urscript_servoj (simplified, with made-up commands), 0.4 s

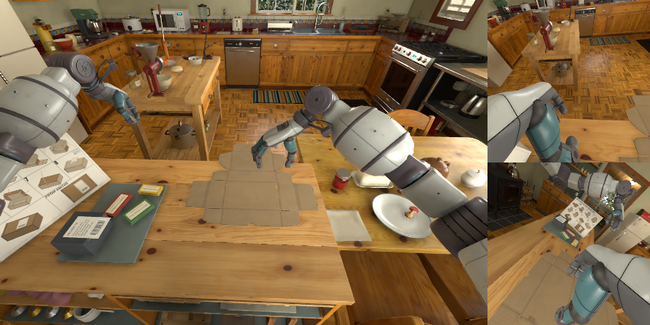R joints 70 29 -55 87 91 -81 -48, 681 -11 207, -1 2 -100, -12 99 2, 80, tips 22 8 153, 30 108 155, 6 108 154. L joints 60 55 -26 77 63 -84 41, 768 538 277, -7 -43 -90, -86 -44 28, 34, tips 23 -21 138, 24 -95 140, 8 -54 93. Torso joints 559. Base. Head 9 41. Camera 124 13 687, 74 11 -66, 15 -99 0
right: servoj([1.2166, 0.5010, -0.9598, 1.5253, 1.5894, -1.4219, -0.8389])
right: rq_move(84)
right: set_thumb([0.022, 0.008, 0.153])
right: set_index([0.030, 0.108, 0.155])
right: set_middle([0.006, 0.108, 0.154])
left: servoj([1.0433, 0.9573, -0.4519, 1.3389, 1.1004, -1.4705, 0.7072])
left: rq_move(183)
left: set_thumb([0.023, -0.021, 0.138])
left: set_index([0.024, -0.095, 0.140])
left: set_middle([0.008, -0.054, 0.093])
set_torso([0.559])
set_base([0.000, 0.000, 0.0000])
set_head([0.1511, 0.7197])

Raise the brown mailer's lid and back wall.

right: servoj([1.2043, 0.4906, -0.9822, 1.5048, 1.5805, -1.3926, -0.8572])
right: rq_move(83)
left: servoj([1.1125, 0.8108, -0.5678, 1.2795, 1.0043, -1.4281, 0.5688])
left: rq_move(182)
left: set_thumb([0.023, -0.020, 0.138])
left: set_index([0.023, -0.095, 0.140])
left: set_middle([0.009, -0.055, 0.094])
